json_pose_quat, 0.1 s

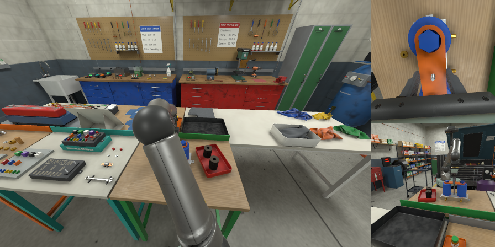R 544 -147 170, 0 0 -100, 79 -61 0, 53. Base. Camera 7 102 695, 70 -46 -55, -54 -84 0
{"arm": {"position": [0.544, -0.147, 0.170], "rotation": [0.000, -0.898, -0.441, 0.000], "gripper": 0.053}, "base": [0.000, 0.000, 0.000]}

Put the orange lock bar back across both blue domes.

{"arm": {"position": [0.544, -0.147, 0.169], "gripper": 0.074}}
